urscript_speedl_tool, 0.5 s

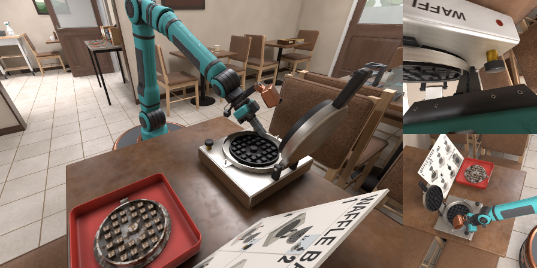R 217 366 577, 59 69 -42, 50 9 86, 4. Camera 1200, -1 54 84, 100 2 0

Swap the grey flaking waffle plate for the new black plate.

speedl(in_tool([0.001, 0.001, 0.000, -0.01, 0.00, 0.01]), a=5)
rq_move(212)
